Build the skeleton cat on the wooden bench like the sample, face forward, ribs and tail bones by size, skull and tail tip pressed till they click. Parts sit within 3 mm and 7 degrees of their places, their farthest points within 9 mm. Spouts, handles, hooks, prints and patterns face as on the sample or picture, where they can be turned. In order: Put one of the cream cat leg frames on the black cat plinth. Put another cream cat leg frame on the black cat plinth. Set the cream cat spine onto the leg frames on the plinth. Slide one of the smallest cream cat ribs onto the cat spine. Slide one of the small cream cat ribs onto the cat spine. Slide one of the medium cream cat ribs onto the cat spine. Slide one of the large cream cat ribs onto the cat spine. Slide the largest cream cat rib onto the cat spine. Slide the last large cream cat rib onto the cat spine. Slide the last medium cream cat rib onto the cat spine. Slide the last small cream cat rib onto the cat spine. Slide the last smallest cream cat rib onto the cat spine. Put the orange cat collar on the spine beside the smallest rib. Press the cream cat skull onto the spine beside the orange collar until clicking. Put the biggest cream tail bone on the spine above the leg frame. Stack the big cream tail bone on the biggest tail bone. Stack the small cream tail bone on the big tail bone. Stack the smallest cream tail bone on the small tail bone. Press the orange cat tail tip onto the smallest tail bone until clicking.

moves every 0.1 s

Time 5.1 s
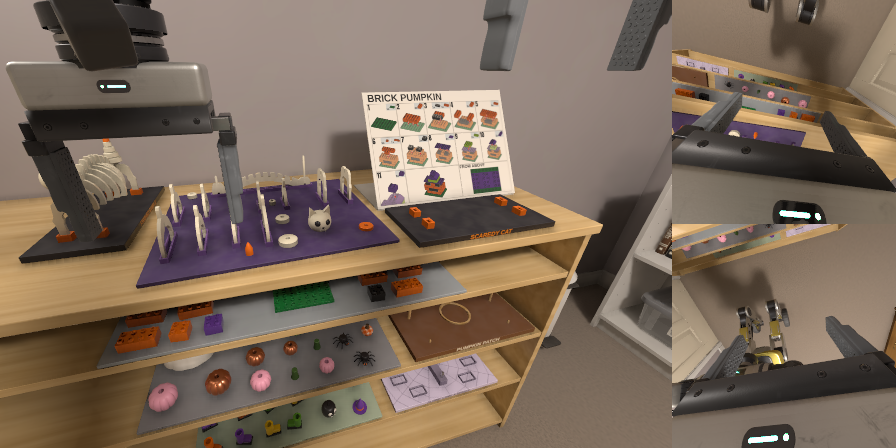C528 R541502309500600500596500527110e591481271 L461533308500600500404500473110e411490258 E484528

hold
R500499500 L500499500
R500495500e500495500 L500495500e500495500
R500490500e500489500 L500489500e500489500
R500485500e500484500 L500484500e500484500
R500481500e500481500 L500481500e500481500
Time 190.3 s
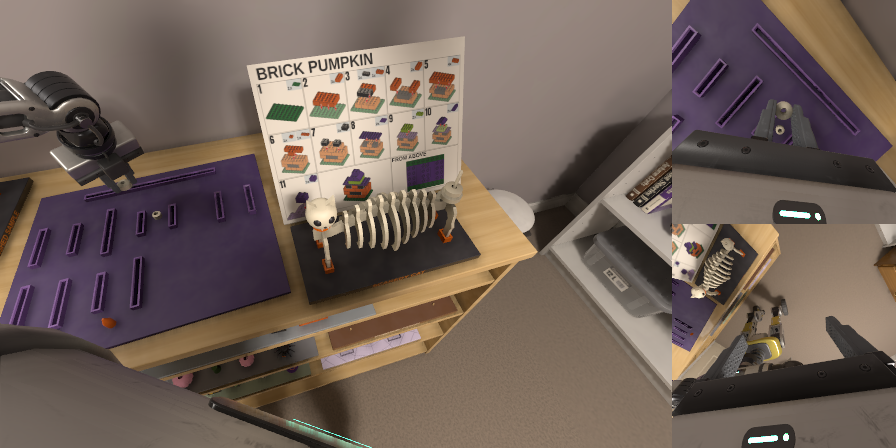C554 R580492278500600500596500471110e601471218 L396607353474594523566500575022e380530281 E517553

Re500500499 L554489496500508499500e508495515
L553489496499508499500e510493519
L553489496499509500500
L553490495500509500500
L553489495500509500500
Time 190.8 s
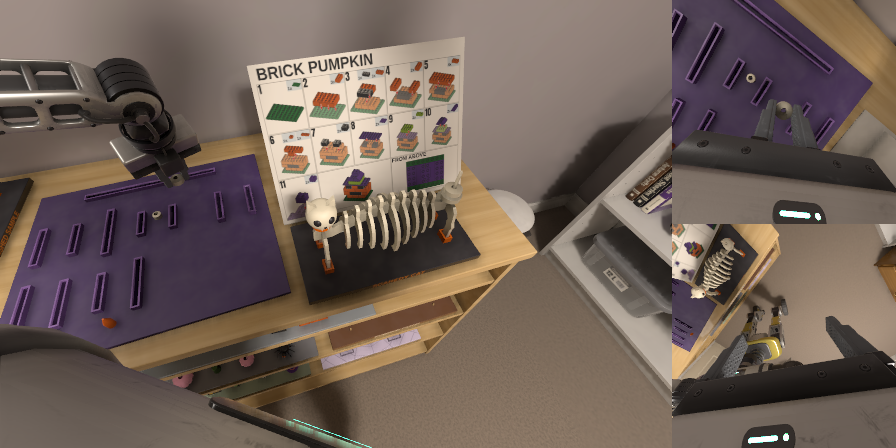C554 R580492278500600500596500471110e601471218 L426601351478594527577500563022e386528291 E517553

L553488496500509500500
L553489496500509500500e524492527
L554489495500509499500e527491527
L554488496500508499500e530492527
L553489496499508500500e534493527
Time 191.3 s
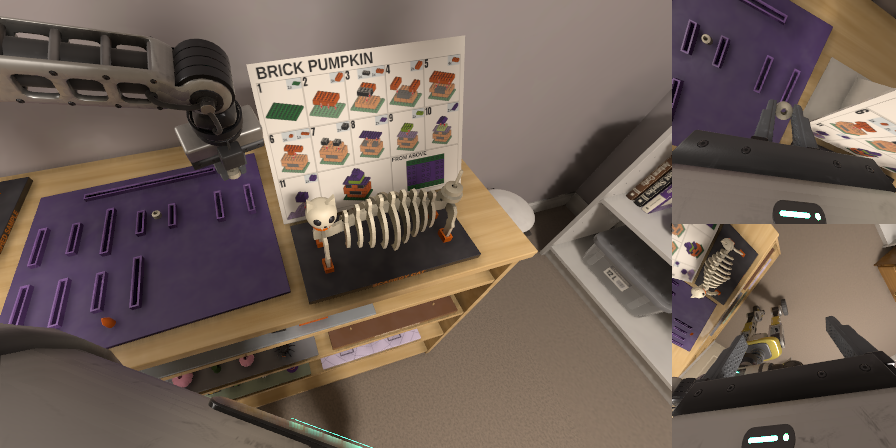C554 R580492278500600500596500471110e601471218 L456594348483594530587500549022e400524306 E517553

L553489495499509500500e537494525
L553489495500509500500e538494522
L553488496500509500500e541494520
L553488496500509499500e542493517
L553489495500508499500
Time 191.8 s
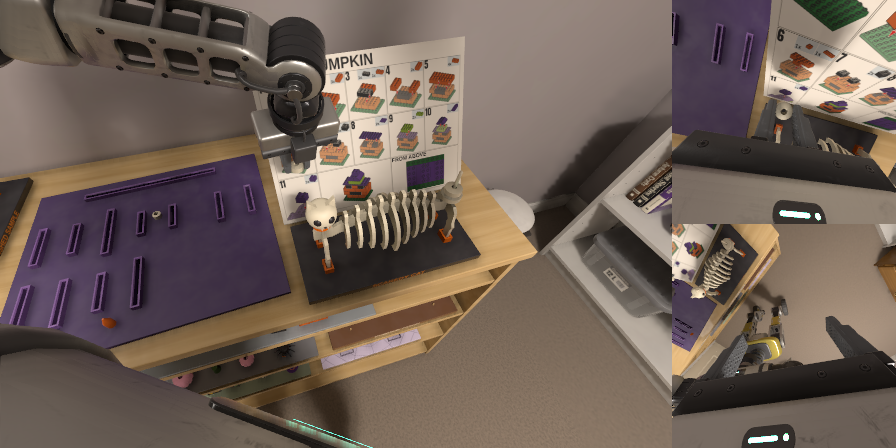C554 R580492278500600500596500471110e601471218 L485588346488594532594500534022e422520318 E517553

L553489496500508500500
L553489495500508500500
L554488495500508499500
L553488495500508499500
L553488496501508500500
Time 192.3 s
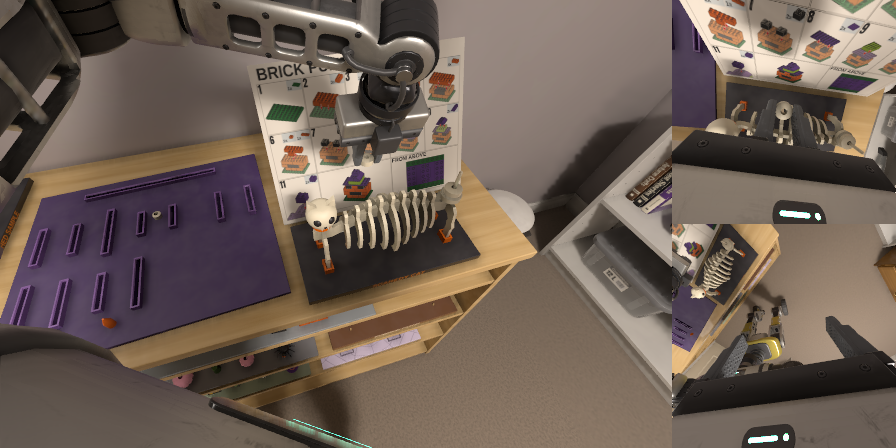C554 R580492278500600500596500471110e601471218 L515582343493594533598500519022e447519322 E517553

L553489496501508500500
L553489495500507499500
L552489495500506499500
L549490496500506500500
L539497497501505500500
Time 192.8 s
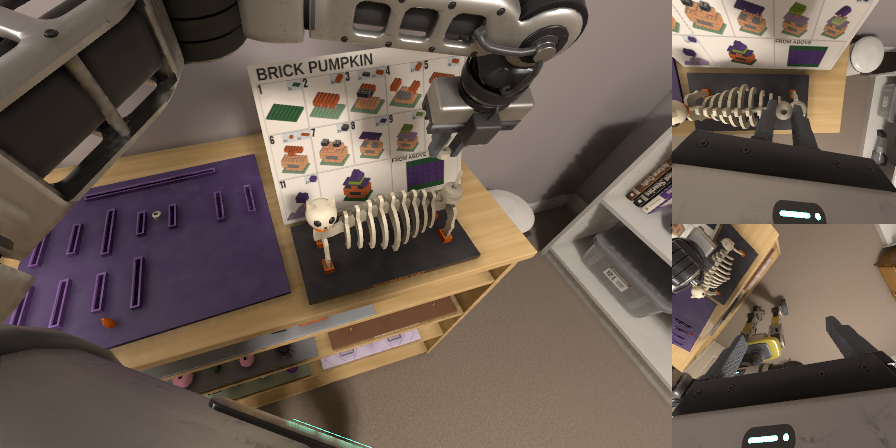C554 R580492278500600500596500471110e601471218 L544576341497594533600501507022e474518317 E517553

L527504497501504499500
L514511499
L504515501
L500512501
L500506500
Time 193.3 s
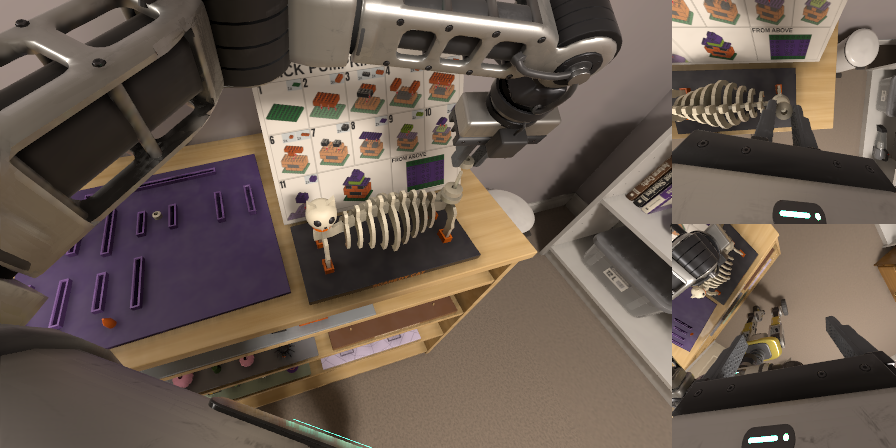C554 R580492278500600500596500471110e601471218 L551581340499594534600500503022e480522315 E517553

L500502500
hold
hold
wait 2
L500505500
L499509499
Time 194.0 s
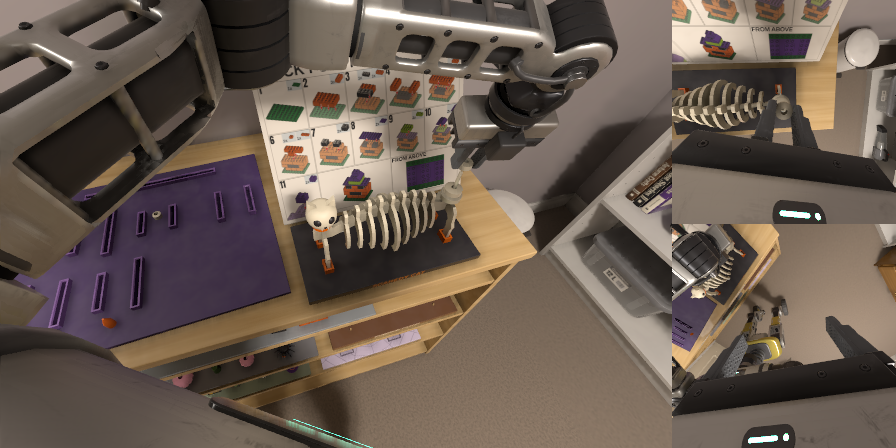C554 R580492278500600500596500471110e601471218 L551582340499594534600500503022e481523315 E517553

L499510499
L500511500
L500516500
L500520500
L500517500
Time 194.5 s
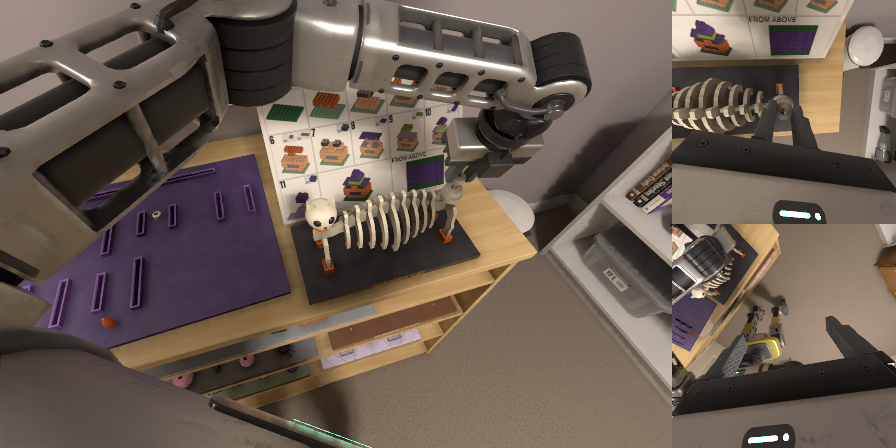C554 R580492278500600500596500471110e601471218 L551590340499594534600500503022e481527315 E517553

L500512500
L500506500
hold
hold
L500500500
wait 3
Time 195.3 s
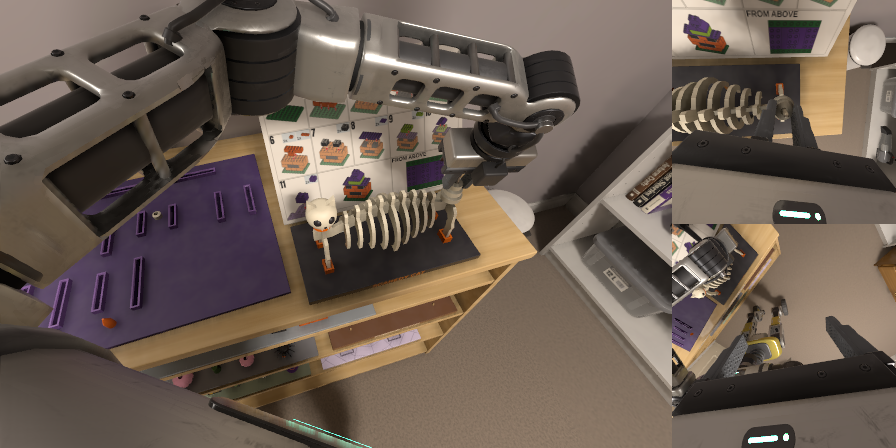C554 R580492278500600500596500471110e601471218 L551593340499594534600500503022e481528315 E517553

L500500500500500500510
hold
hold
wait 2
L500494500
L500486500
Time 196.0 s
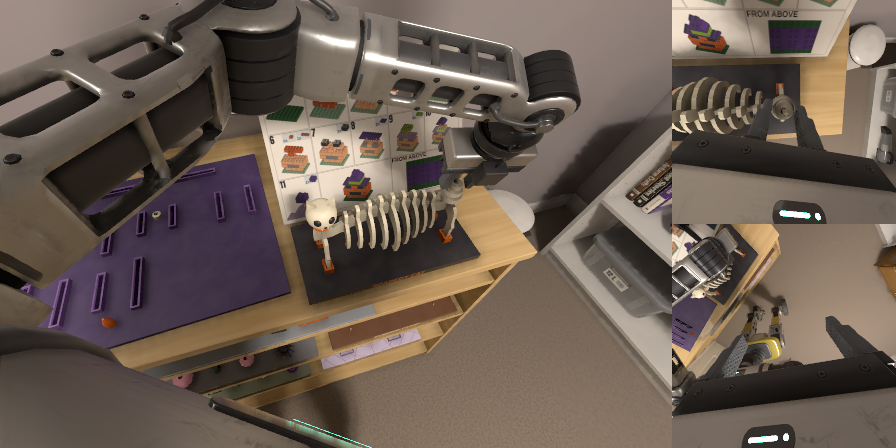C554 R580492278500600500596500471110e601471218 L551592340499594534600500503032e481528315 E517553

L495476500500502500500
L487470500499505500496
L473475502498506500500
L459485503497507500500
L451497503497509501500
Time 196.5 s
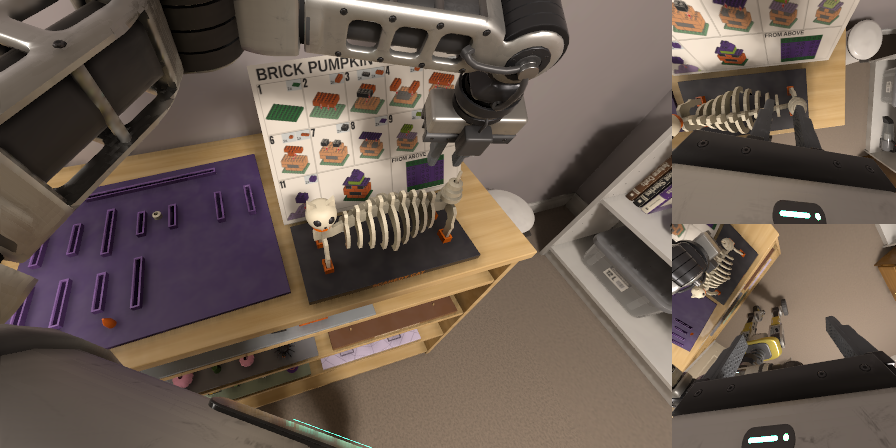C554 R580492278500600500596500471110e601471218 L540580341502595532600500494028e467520320 E517553

L449506502497510501500
L449511502496510501500
L448511502496510501500
L448511502496510501500
L448512502496510501500
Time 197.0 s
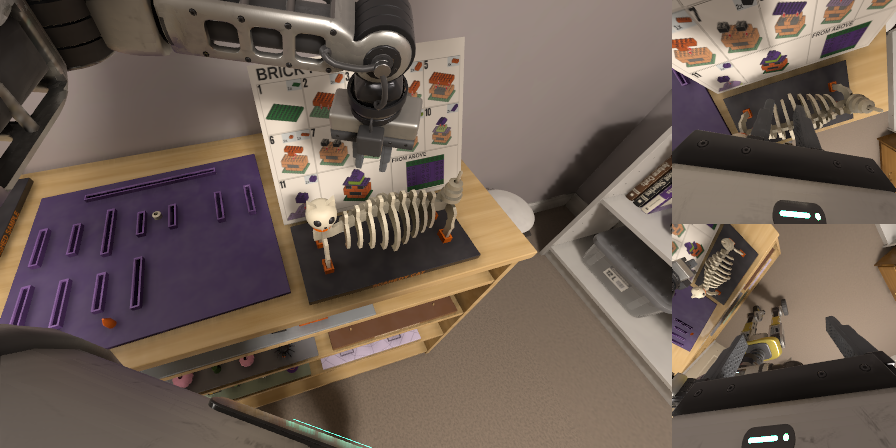C554 R580492278500600500596500471110e601471218 L511585342507597525597500475028e436522322 E517553

L448512502496511501500
L449511503496511502500e453501485
L449510503497511502500
L448510502497511502500
L447512502496511502500
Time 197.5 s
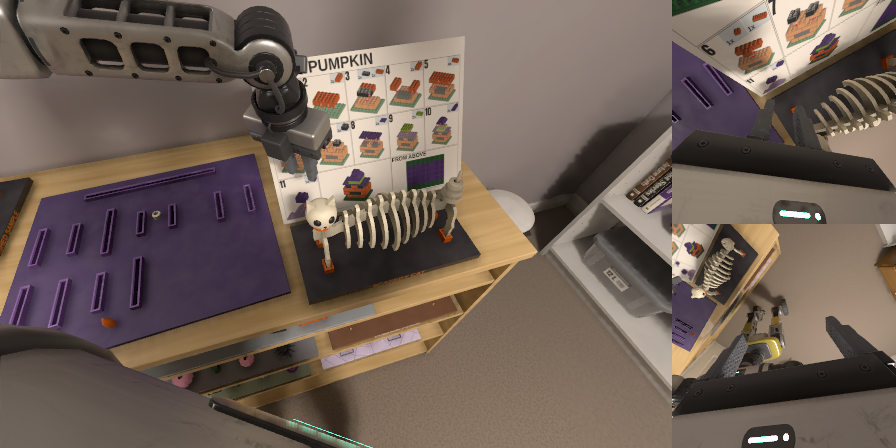C554 R580492278500600500596500471110e601471218 L482590343509598517589500455028e410525312 E517553

L448512502496511502500
L448511503497512503500
L448510503497512503500
L448510502497511503500
L447511502497511503500
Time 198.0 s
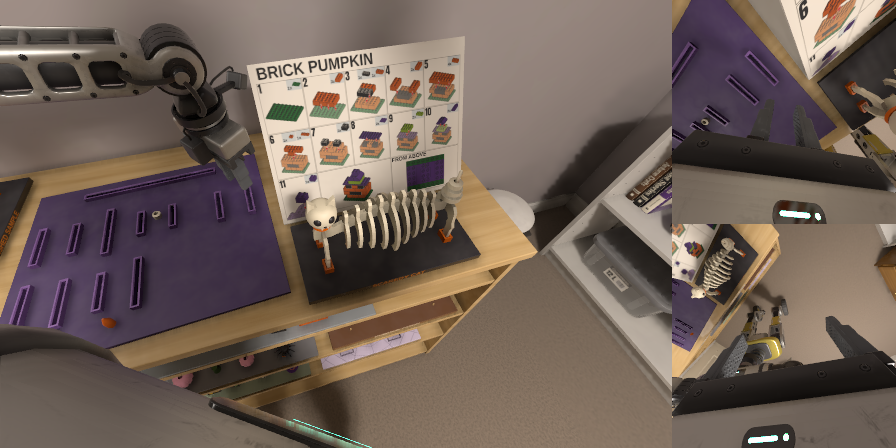C554 R580492278500600500596500471110e601471218 L453597344507599509578500437028e392528298 E517553

L447511503497511503500
L448511503498510503500e483501478
L448511503498510502500e485499481
L447510503498510502500
L447512503498510503500
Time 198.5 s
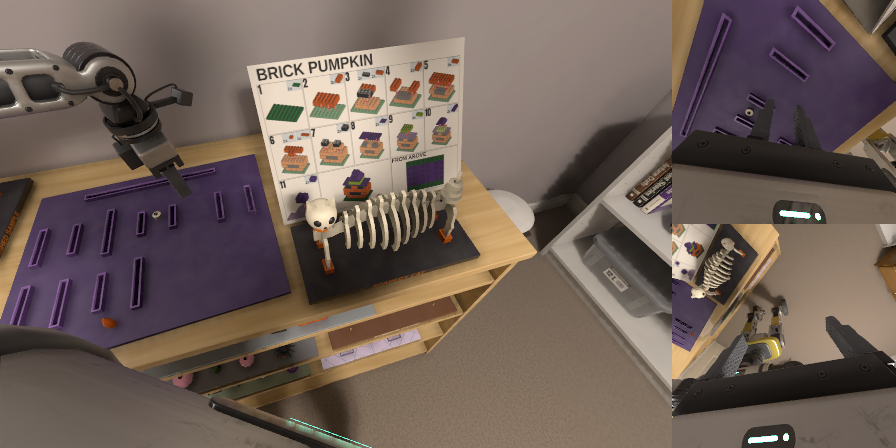C554 R580492278500600500596500471110e601471218 L424603346504600503564500423028e383529286 E517553

L449514502498510503500
L459520502499508503500
L471527502499507503500
L485526501
L495520500
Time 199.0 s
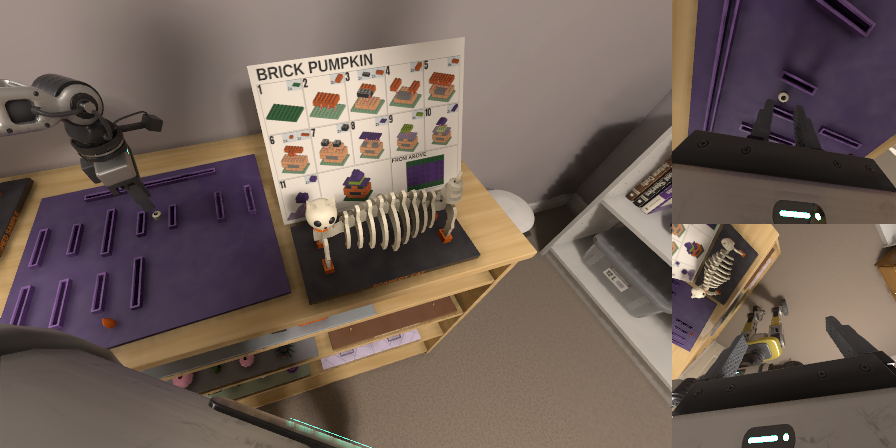C554 R580492278500600500596500471110e601471218 L405615346500600500553500415028e382531284 E517553

L500512500
L501506500
L500503500
hold
hold
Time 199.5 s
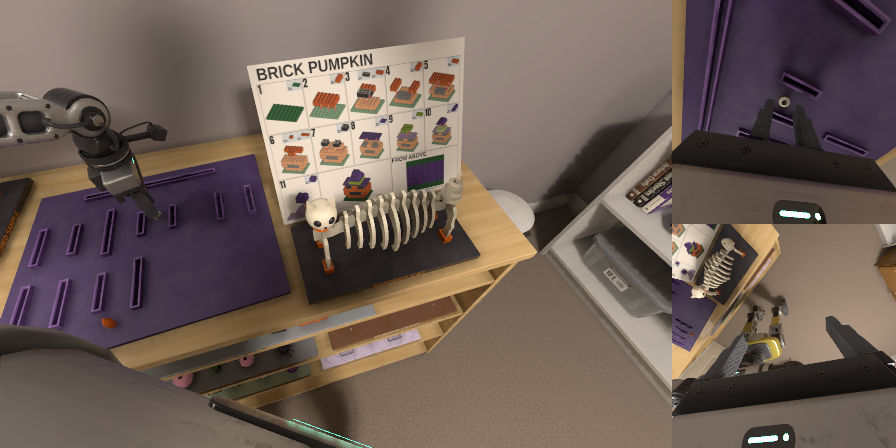C554 R580492278500600500596500471110e601471218 L405618346500600500553500415028e383532285 E517553

L501506500
L501512501
L500515501
L500515500
L500509500
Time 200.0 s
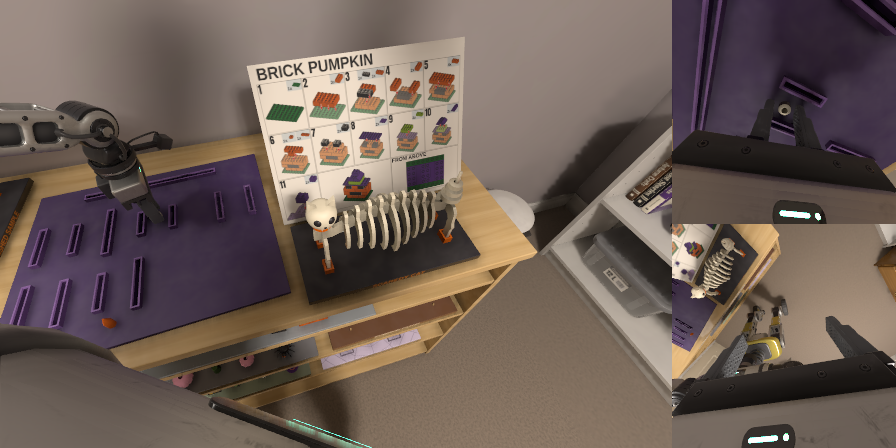C554 R580492278500600500596500471110e601471218 L405624347500600500553500415028e384533288 E517553

hold
hold
L500500500500501500472
hold
hold
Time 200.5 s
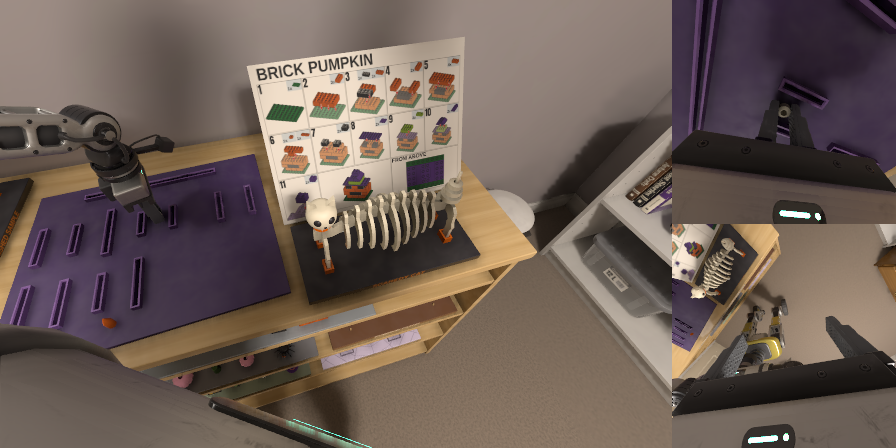C554 R580492278500600500596500471110e601471218 L405625347500600500552500415016e384534288 E517553

hold
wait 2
L501492500
L503482500
L513474499
L525471498
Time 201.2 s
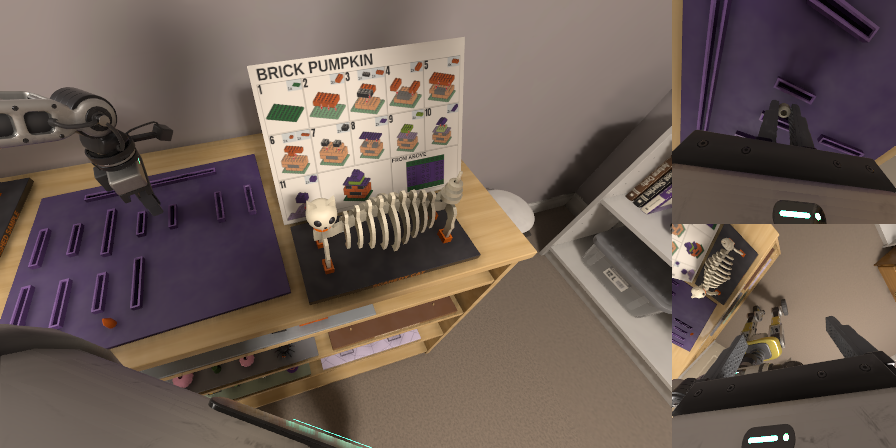C554 R580492278500600500596500471110e601471218 L409616346500600500552500415016e383532286 E517553

L538475498
L546481498e508495514
L550485498e512494520
L551486497
L552486497
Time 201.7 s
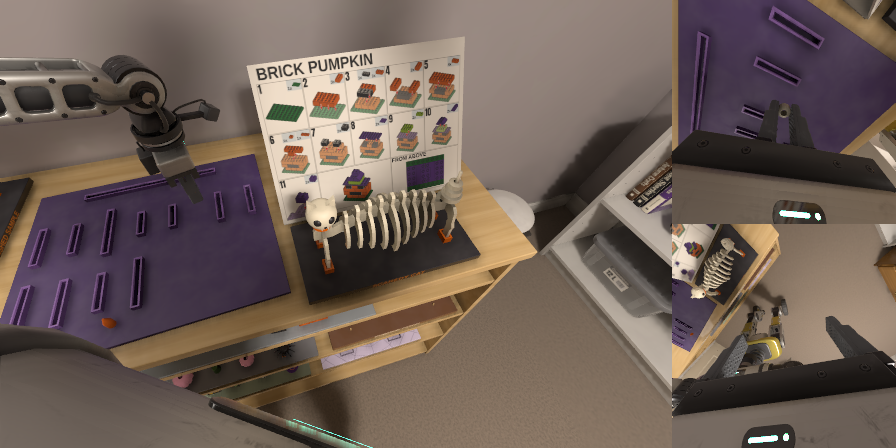C554 R580492278500600500596500471110e601471218 L435606345500600500552500415016e388529293 E517553

L552486498
L551487498
L551487497
L551486497e528493524
L551486497e531491524
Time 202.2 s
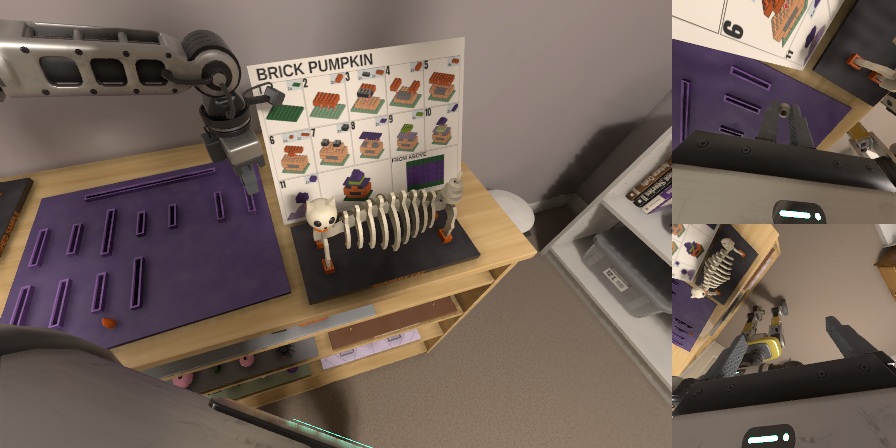C554 R580492278500600500596500471110e601471218 L463599344500600500552500415016e401527307 E517553

L551487498
L551487498
L551486497
L551486497
L551486498
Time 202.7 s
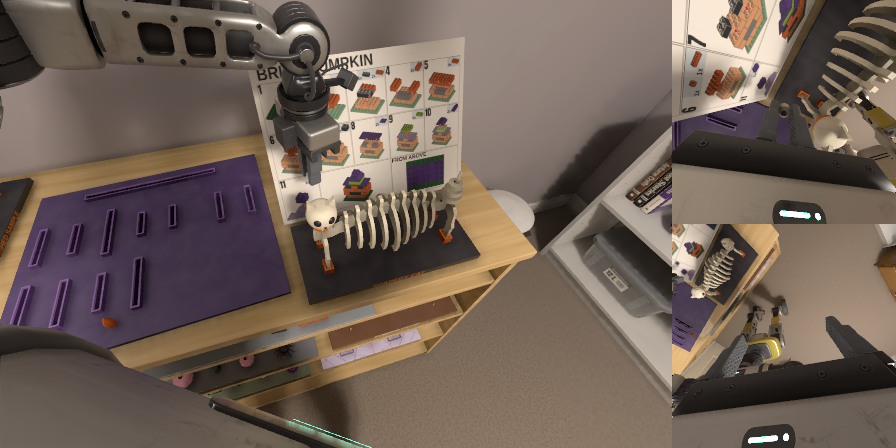C554 R580492278500600500596500471110e601471218 L492591342500600500552500415016e422525318 E517553

L551486498
L551486498
L551487497e546492505
L551486497
L551486498
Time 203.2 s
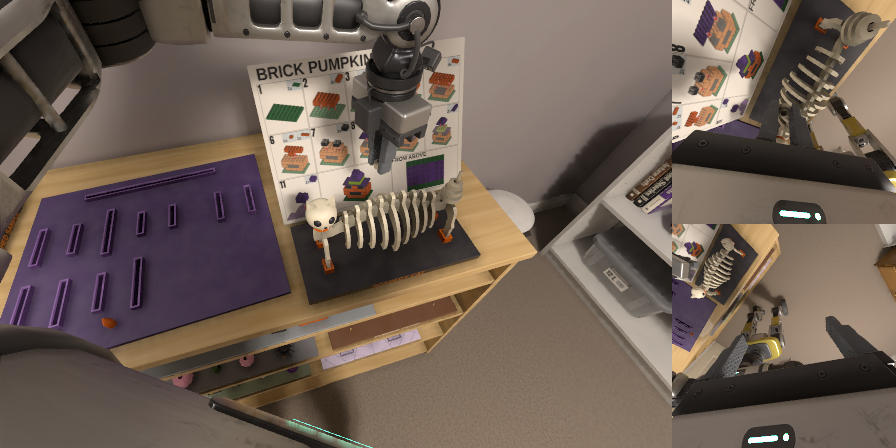C554 R580492278500600500596500471110e601471218 L520583341499600500552500415016e448521322 E517553

L551486498
L550487497
L549487498
L546489498
L536496498
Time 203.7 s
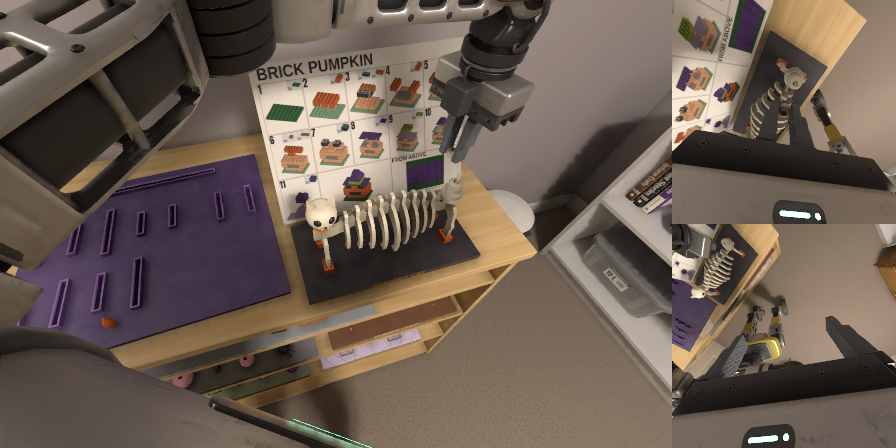C554 R580492278500600500596500471110e601471218 L547577339500600500552500415016e477520316 E517553

L524505499
L512512501
L504514501
L500511500
L499505500
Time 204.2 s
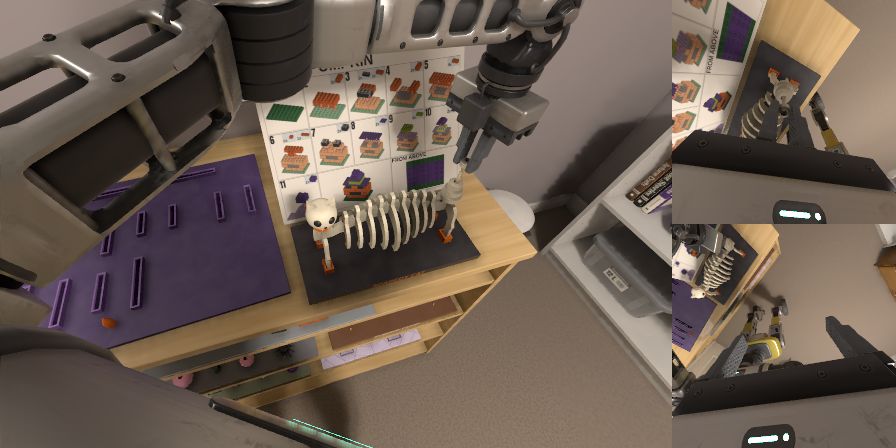C554 R580492278500600500596500471110e601471218 L551582339500600500552500415016e485524313 E517553

L499502501
hold
L500501500
hold
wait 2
L500504499
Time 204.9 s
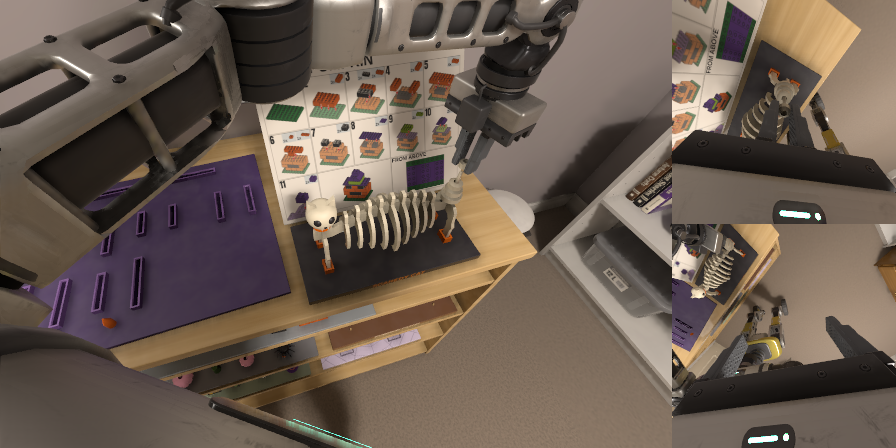C554 R580492278500600500596500471110e601471218 L551583339500600500552500415016e484524313 E517553

L500507499500500499500
L500509500
L500509500
L501510500
L500511500
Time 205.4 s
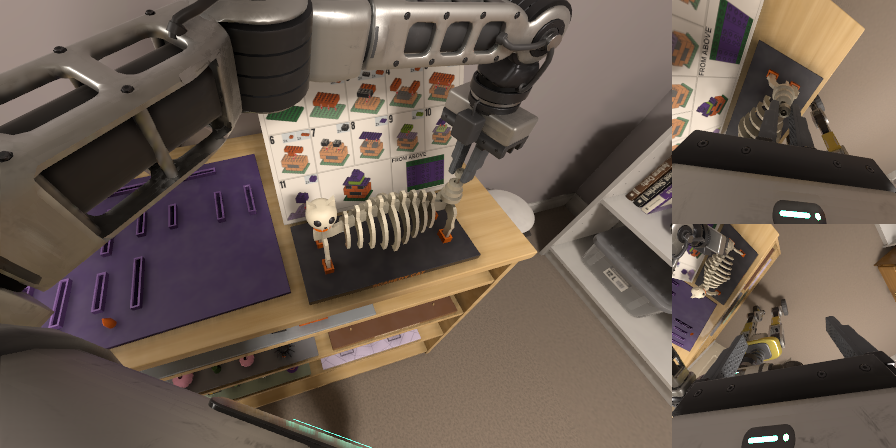C554 R580492278500600500596500471110e601471218 L551588339501600500552500415016e484527313 E517553

L500511500
L500509500
hold
hold
hold
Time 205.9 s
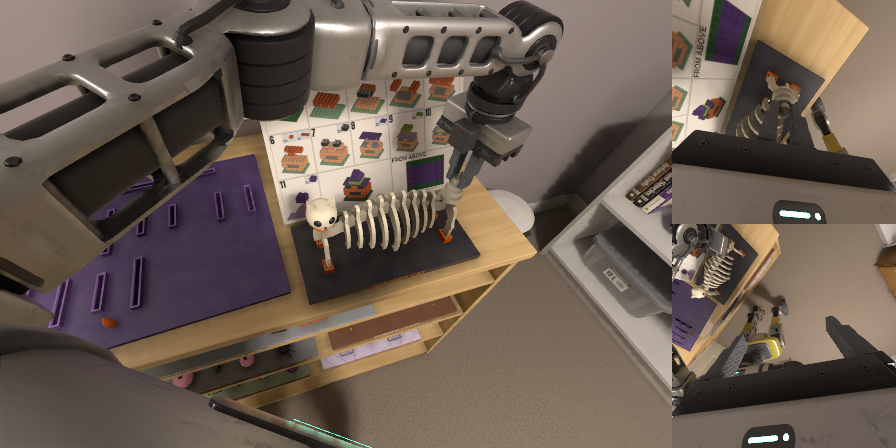C554 R580492278500600500596500471110e601471218 L551591339501600500552500415016e484528313 E517553

L500502500
L500502500500500500510
L500501500500500500509
hold
hold
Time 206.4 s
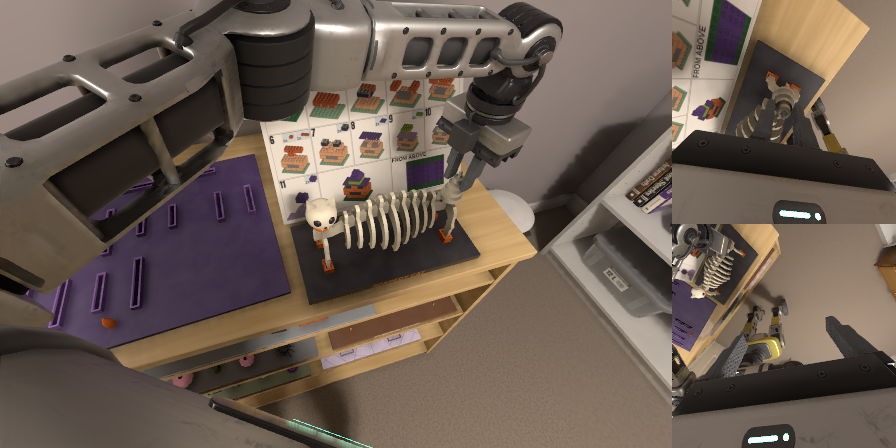C554 R580492278500600500596500471110e601471218 L551591339501600500552500415025e484529313 E517553

L500495500
L500487500
L495476499
L486466497500501500500
L473468494500503499500
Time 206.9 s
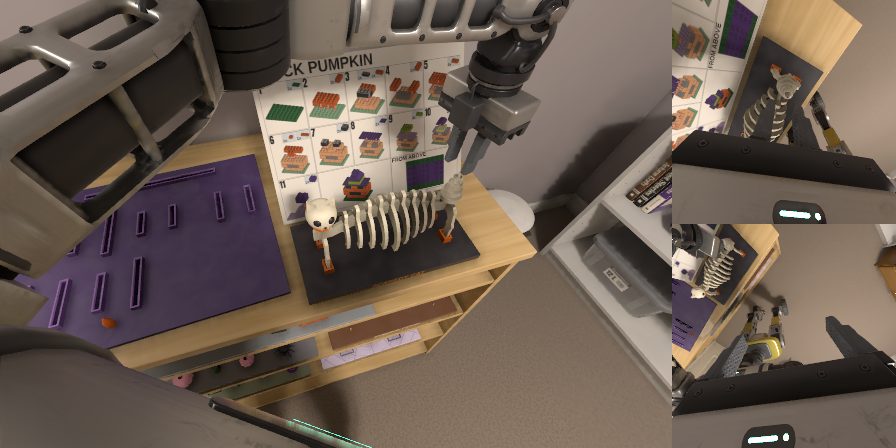C554 R580492278500600500596500471110e601471218 L547579338501600501551500414025e480523315 E517553

L459478490500504499500
L450490488500504499500
L447499488500504499500
L446503487500504499500
L446504487500505499500
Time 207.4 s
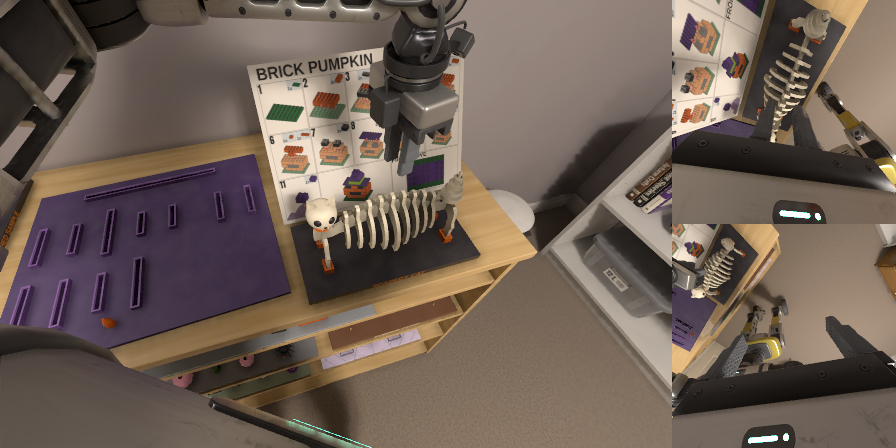C554 R580492278500600500596500471110e601471218 L519576332504600502544500410025e449518322 E517553

L446505487500505499500e445499496
L446505488500505499500e445499491
L446505488500505499500
L446505487500505499500
L447505487500505499500
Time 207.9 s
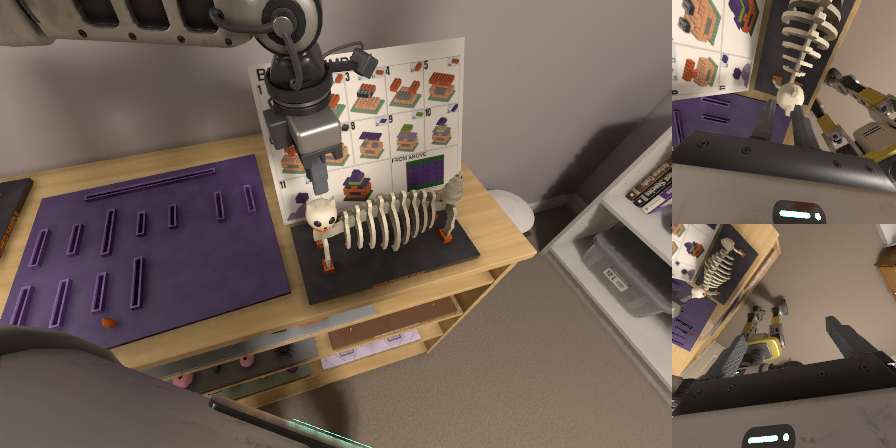C554 R580492278500600500596500471110e601471218 L490578325507600502535500406025e418519316 E517553

L447504488500505499500
L446504488501505499500
L446505487501505499500
L447505486500505499500
L448504485500505499500
